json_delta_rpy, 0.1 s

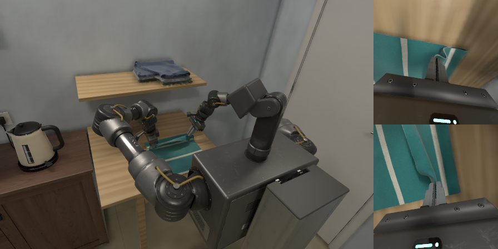R 653 -119 875, 18 38 -91, 98 -1 19, 5. L 623 138 877, 18 -17 -97, 98 0 19, 3. Base. Camera -255 422 1623, 73 -41 -54, -45 -89 7

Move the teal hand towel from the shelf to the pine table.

{"right": {"position": {"x": -1.3, "y": -0.3, "z": -1.8}, "rotation": {"roll": -0.1, "pitch": 0.6, "yaw": 0.0}, "grip": 0.06}, "left": {"position": {"x": -1.4, "y": 0.0, "z": -2.5}, "rotation": {"roll": -0.3, "pitch": 0.6, "yaw": 0.1}, "grip": 0.01}}
